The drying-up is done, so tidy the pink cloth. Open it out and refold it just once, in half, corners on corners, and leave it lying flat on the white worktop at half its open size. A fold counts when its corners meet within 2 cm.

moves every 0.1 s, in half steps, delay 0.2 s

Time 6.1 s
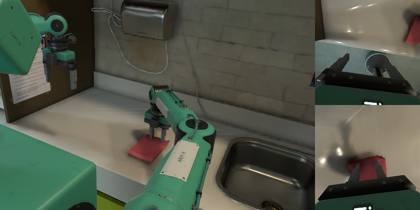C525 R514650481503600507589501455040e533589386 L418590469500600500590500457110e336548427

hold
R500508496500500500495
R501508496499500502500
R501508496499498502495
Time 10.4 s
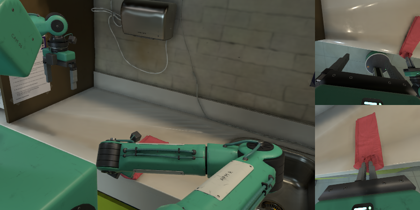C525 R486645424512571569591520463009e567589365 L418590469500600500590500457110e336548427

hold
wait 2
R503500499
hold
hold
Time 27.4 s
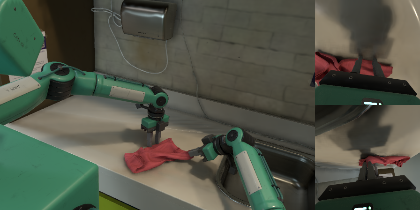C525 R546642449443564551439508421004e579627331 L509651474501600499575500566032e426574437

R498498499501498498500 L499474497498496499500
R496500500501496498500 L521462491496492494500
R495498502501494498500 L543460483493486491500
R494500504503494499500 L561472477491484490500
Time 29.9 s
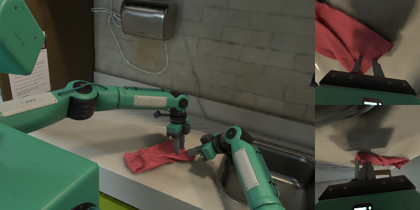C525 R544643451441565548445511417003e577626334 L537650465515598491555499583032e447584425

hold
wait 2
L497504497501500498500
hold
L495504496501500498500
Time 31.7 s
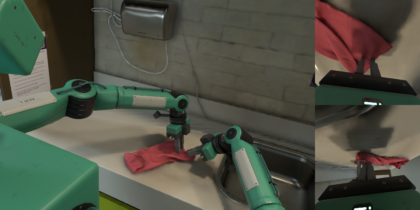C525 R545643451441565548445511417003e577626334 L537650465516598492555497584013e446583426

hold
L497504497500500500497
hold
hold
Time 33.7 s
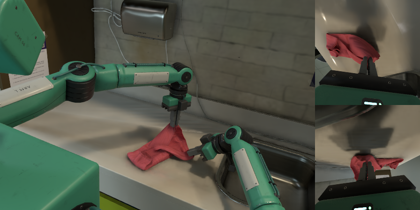C525 R545643451441565548445511417003e577626334 L527621471500600500584500554005e445566425

hold
hold
hold
hold
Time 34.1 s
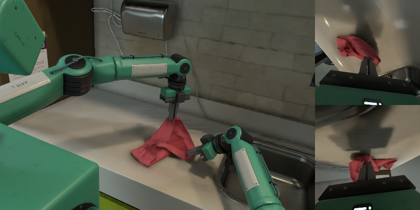C525 R545643451441565548445511417003e578626334 L526617472500600500587500549005e444564425

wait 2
R497478497506486490500 L488490502500514500505
R498458495511470478500 L479482504500528500500
R497434492516456465500 L469472507498542499505
R494424487520446456500 L461468510498552499500
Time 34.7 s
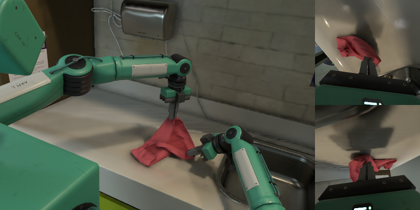C525 R545640451441566546451516414003e578624336 L525616472500600500590500544004e443563426

R496420483524440451500 L458468509500556500500
R498422482522438451500 L457468506500556500500
R497428480518436455500 L455468504500556500500e464478516
R498434478512434460500 L454468503500554500500
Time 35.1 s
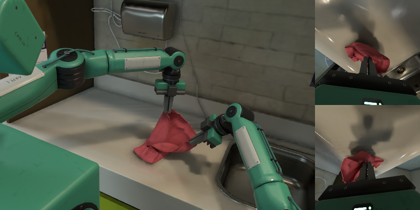C525 R545626448448578535495538407003e579612343 L518610474500600500600500508004e434559430

R496440473507432460500 L448468496500552500500
R495440470503430460500 L442470488498552499500
R494444467500428461500e489426532 L435472479498550499500
R494444465500428461500e500400517 L434472471500550500500
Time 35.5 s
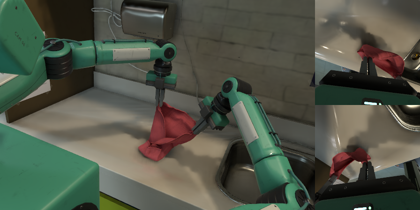C525 R545614444458588521542540418003e579602348 L510604475500600500597500474004e426554433

R493446463502430462500 L432470464500550500500
R497444460502430462500e503380493 L432468460500550500500e426480512
R492444460501428464500e500366485 L435466459498550499500
R491440458501428466500e496376479 L435462457498552499500
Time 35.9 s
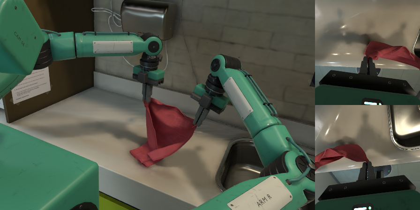C525 R544602437481598504589519458003e579578351 L495598468500600500578500438004e404548438

R482444454502426479500e496416479 L437458453500560500500
R475442449501422492500e500432474 L438454450500566500500
R467442442501420498500e502442468 L439450441499570502500
R459440436500420500500e501450470 L435444435499572502500
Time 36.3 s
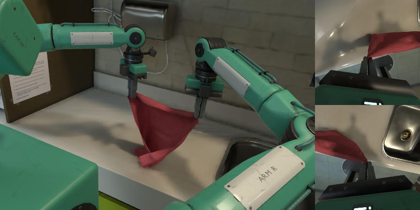C525 R542592429499600500600501502003e579560347 L483592460501600500552500415004e392545439

R452440431500420500500e500450468 L434438428500572500500
R447440427500422500500e497452469 L434438428498570499500
R451448433500432500500e496452468 L444442435497560501500
R461460446498446499500e494462476 L455454445499548502500
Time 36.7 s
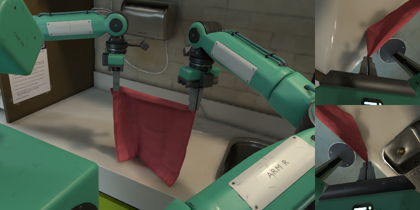C525 R534580416500600501583499556003e579549339 L471581448501600500504500400004e379542438

R474472462497462501500 L471466460499534502500
R483482474499476502500 L481478473500522500500
R490490487500488500500 L491488486500512500500
R496496494
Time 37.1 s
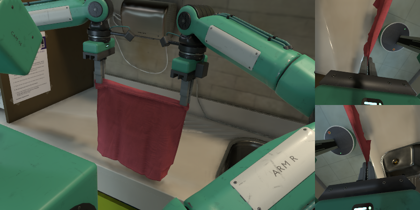C525 R526572405500600500554500584003e579541334 L461571436500600500468500405004e371540436

hold
hold
L499498497
hold
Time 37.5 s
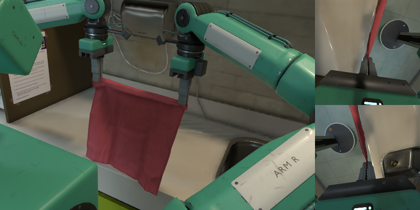C525 R525571404500600500549500587003e579540333 L460570435500600500463500407004e370540436

hold
R501500498 L501498498
hold
hold
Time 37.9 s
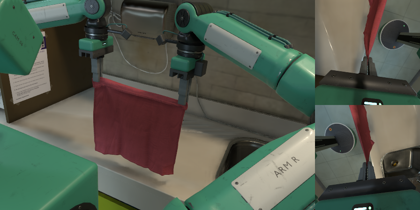C525 R525571404500600500549500587003e579541333 L460570435500600500463500407004e370540436

hold
hold
hold
hold
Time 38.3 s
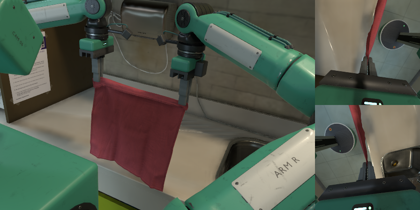C525 R525571404500600500549500587003e579541333 L460570435500600500463500407004e370540436

hold
hold
hold
hold
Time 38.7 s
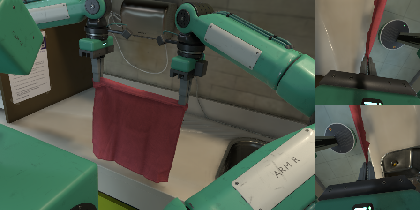C525 R525571404500600500549500587003e579541333 L460570435500600500463500407004e370540436

hold
hold
hold
hold
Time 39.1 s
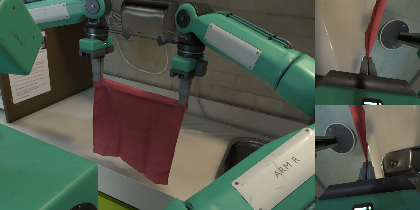C525 R525571404500600500549500587003e579541333 L460570435500600500463500407004e370540436

hold
hold
hold
hold
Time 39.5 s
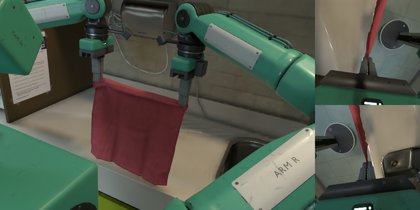C525 R525571404500600500549500587003e579541333 L460570435500600500463500407004e370540436

R506516511500498500500 L506516511500502500500
R513534527500496500500 L513536527500504500500
R523558546500494500500 L522560548500506500500
R528570559502494501500e502536529 L528572561503506499500
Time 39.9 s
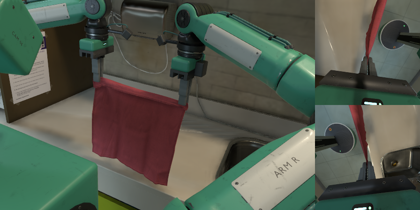C525 R525572404500600500549499587003e579541334 L460571435500600500463500407004e370540436

R531578564504496500500e499536530 L531580564505504498500
R531578564508498497500e499538530 L529580561508502497500
R529578561509498495500e499540530 L528580561508502497500
R529578561509498495500e496538531 L529578561510502496500
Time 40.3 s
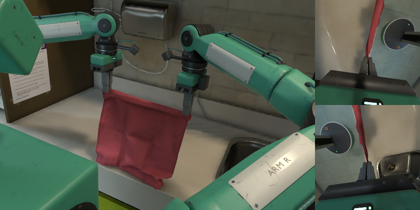C525 R532588418500600501546499589003e579550340 L467587449501600501459501409004e375550441

R529580563510498496500e494540530 L529580563510502496500
R531582564510500496500e491540533 L529580563510500496500
R531578564509500495500 L531578564509500495500
R531576564509498495500 L531576564509502495500e535538510
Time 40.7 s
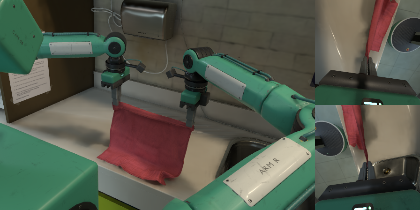C525 R537602429503600506544493589003e579556345 L472602460503600506459507409004e379556443

R530576566510498496500 L530576566510502496500e538538508
R532576566510498496500 L532574565510502496500e545538507
R533572569510500496500 L534572567510502496500
R534570572510500496500 L535570570509502495500
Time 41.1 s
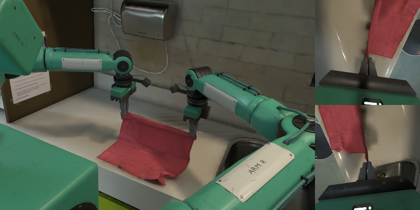C525 R544619443506599512543487589003e577564351 L479618474506599512458513410004e385564445

R535566574510498496500 L535566574510500496500
R536562577510498496500e460544551 L536562577510500496500
R536558581511500494500e451542554 L539558580511500494500
R538552582513500494500e445542558 L539552580513500494500
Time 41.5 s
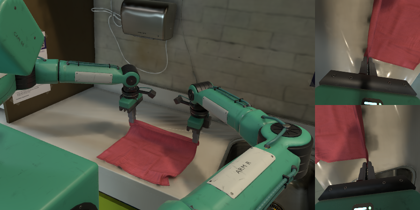C525 R551634458508598518542481589003e572573359 L486634489508598517458519411004e394573446

R532542571511500494500 L535544570513500494500
R527526556510500496500 L529526557510500496500
R519518540508500497500 L519518538506500496500
R512510524505500498500 L512508524505500498500
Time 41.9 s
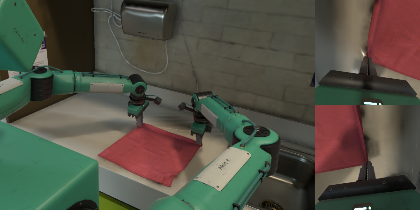C525 R559646476512596525541473587003e560583371 L495646507512596525458528413004e410583443

R504502512 L506502513
hold
L499498497
hold
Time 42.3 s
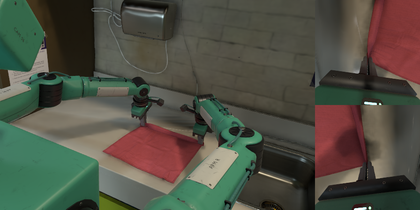C525 R562649481513595527540470586003e557585373 L497648512513595527458530414004e415585442

R500494496500502500500 L498494495
R496476490495502502500 L494476489493500501500
R487454478486502507500 L488452480485500505500
R476430463478502513500 L481428467477500510500
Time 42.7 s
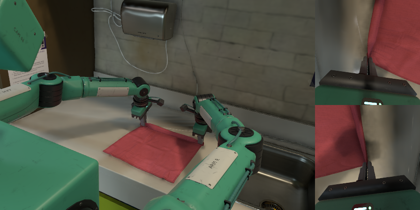C525 R562648481513595527541470586003e557585373 L497648512513595527459530414004e414585442

R469418447471502514500 L472418452473500515500
R460420432468502515500 L464420438470502516500
R454428421468502515500e504466495 L458428432468502515500
R449442411468502515500e517470485 L453442423468504515500e486472503
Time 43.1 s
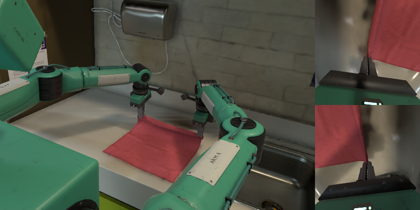C525 R556633471504600508545491589003e556577373 L492632503504600508456509411004e414577442

R447456406468502515500e521480480 L451456418468504515500e476480506
R444484402470502516500e525502480 L450484415470502516500e470500510
R443512404470504516500e528518479 L450512415470502516500e469514507
R446540409472504517500e525532480 L450542420471502514500
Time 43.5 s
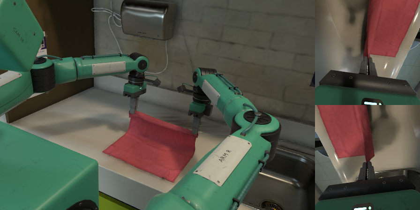C525 R547624455495599490546512588003e561572369 L484623489495599490454488412004e409572443

R450554415473502515500 L454554426473502515500
R453564419473502515500 L457564429474502516500
R457568425475502514500 L462568433475504514500
R466564439478502511500 L468562444478502511500e493542501
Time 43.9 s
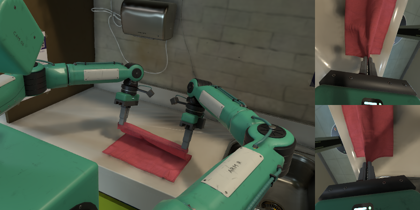C525 R535634435483594469545535582003e569579363 L473633472483594469456465418004e400579445

R475552455484502509500 L477552461484500509500e501534498
R481538471489502506500 L484538474489500506500e503524497
R488528480493500506500 L490528483492502503500
R496512490497500503500 L495512491
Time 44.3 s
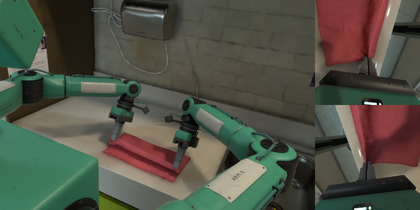C525 R529645426476588458543548576003e570586361 L468645463477588458458452423004e397586446

hold
R499498497
hold
hold
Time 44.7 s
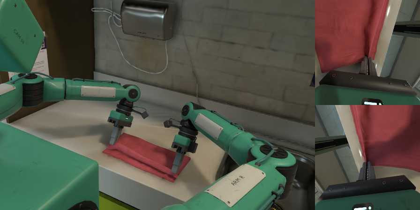C525 R529647425475587457543550575003e571588361 L468647462476587457457450424004e397587446

R498504499500496500500 L493502495499498502500
R496508500501494498500 L488506493502496501500
R496510500509496493500 L489508496513496494500
R497506501522498487500 L494506500524498488500
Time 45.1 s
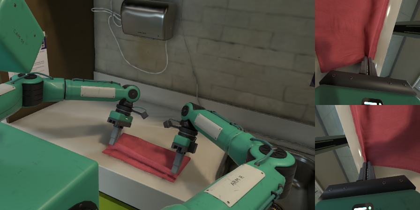C525 R529648425476587457542550576003e570588361 L467647462476587456458450424004e397587446

R502504501530500484500 L498502499528500483500
R504504501530500484500 L502502501530500484500
R504506501530500484500 L503504503530500484500
R503506503530500484500 L502506505530500484500
